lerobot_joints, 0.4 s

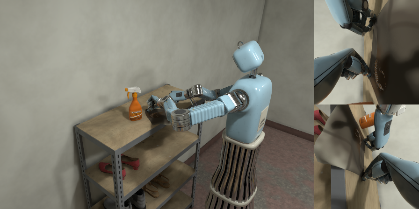R joints 55 9 -53 110 0 -101 20, 494 107 1215, 33 -46 -82, 82 57 1, 0, tips 17 79 126, 18 93 127, 6 63 80, -10 65 57, -22 63 50. L joints 39 82 -48 118 30 -33 12, 567 262 1215, 52 45 -73, -69 72 -5, 0, tips 15 -76 127, 18 -91 127, 7 -74 68, -10 -65 57, -22 -63 50. Torso joints 613. Camera -453 1359 2027, 58 -67 -46, -75 -66 1
{"right_j1.pos": 54.8, "right_j2.pos": 8.6, "right_j3.pos": -53.2, "right_j4.pos": 110.1, "right_j5.pos": -0.1, "right_j6.pos": -101.3, "right_j7.pos": 20.1, "right_grip.pos": 0, "right_thumb_x.pos": 17.2, "right_thumb_y.pos": 78.7, "right_thumb_z.pos": 126.4, "right_index_x.pos": 18.0, "right_index_y.pos": 93.4, "right_index_z.pos": 127.1, "right_middle_x.pos": 6.1, "right_middle_y.pos": 63.3, "right_middle_z.pos": 79.5, "right_ring_x.pos": -9.8, "right_ring_y.pos": 65.0, "right_ring_z.pos": 57.1, "right_little_x.pos": -21.8, "right_little_y.pos": 62.7, "right_little_z.pos": 50.4, "left_j1.pos": 39.2, "left_j2.pos": 82.0, "left_j3.pos": -48.0, "left_j4.pos": 118.1, "left_j5.pos": 29.5, "left_j6.pos": -33.1, "left_j7.pos": 11.5, "left_grip.pos": 0, "left_thumb_x.pos": 15.2, "left_thumb_y.pos": -76.5, "left_thumb_z.pos": 127.0, "left_index_x.pos": 18.5, "left_index_y.pos": -90.8, "left_index_z.pos": 126.8, "left_middle_x.pos": 6.7, "left_middle_y.pos": -73.6, "left_middle_z.pos": 68.4, "left_ring_x.pos": -9.9, "left_ring_y.pos": -64.8, "left_ring_z.pos": 57.3, "left_little_x.pos": -21.8, "left_little_y.pos": -62.6, "left_little_z.pos": 50.3, "t1.pos": 612.7}

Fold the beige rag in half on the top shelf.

{"right_j1.pos": 56.8, "right_j2.pos": 8.1, "right_j3.pos": -52.4, "right_j4.pos": 104.7, "right_j5.pos": 1.1, "right_j6.pos": -98.5, "right_j7.pos": 20.3, "right_grip.pos": 0, "right_thumb_x.pos": 17.4, "right_thumb_y.pos": 91.3, "right_thumb_z.pos": 121.7, "right_index_x.pos": 20.7, "right_index_y.pos": 82.3, "right_index_z.pos": 123.6, "right_middle_x.pos": 7.4, "right_middle_y.pos": 63.3, "right_middle_z.pos": 74.4, "right_ring_x.pos": -10.0, "right_ring_y.pos": 65.2, "right_ring_z.pos": 57.0, "right_little_x.pos": -21.9, "right_little_y.pos": 62.7, "right_little_z.pos": 49.5, "left_j1.pos": 43.1, "left_j2.pos": 79.2, "left_j3.pos": -50.3, "left_j4.pos": 113.0, "left_j5.pos": 33.2, "left_j6.pos": -32.7, "left_j7.pos": 7.6, "left_grip.pos": 0, "left_thumb_x.pos": 17.4, "left_thumb_y.pos": -93.8, "left_thumb_z.pos": 120.2, "left_index_x.pos": 21.8, "left_index_y.pos": -75.6, "left_index_z.pos": 121.1, "left_middle_x.pos": 7.1, "left_middle_y.pos": -70.0, "left_middle_z.pos": 67.3, "left_ring_x.pos": -10.2, "left_ring_y.pos": -65.0, "left_ring_z.pos": 57.5, "left_little_x.pos": -21.1, "left_little_y.pos": -62.6, "left_little_z.pos": 50.1, "t1.pos": 613.3}
